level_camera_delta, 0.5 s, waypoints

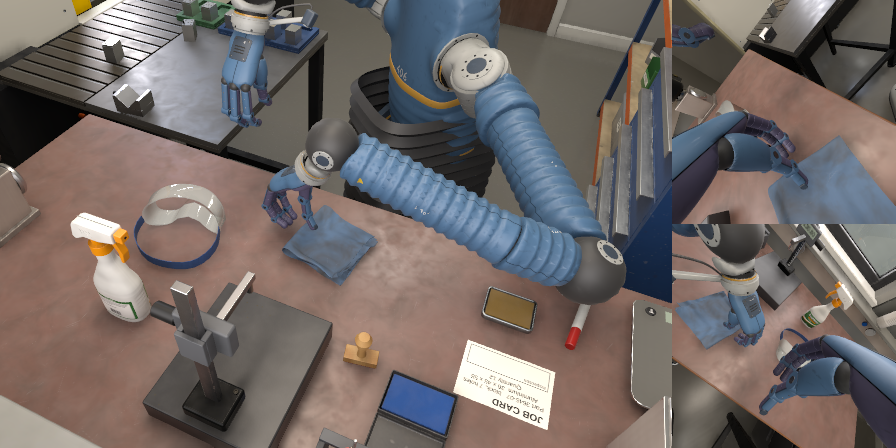R -121 567 837, 12 96 24, -41 27 -87, 39, tips 15 15 144, 23 68 142, 6 68 142, -10 69 138. L -37 733 703, 13 99 -7, 87 -14 -47, 35, tips 15 -17 145, 23 -66 142, 6 -66 142, -11 -67 137. Camera 769, 3 73 69, 100 -4 0

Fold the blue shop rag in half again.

R501500500500500500501t500499500i500501499m500500501r500500500 L555457489499533522501t500500499i500500500m500499500r500500501
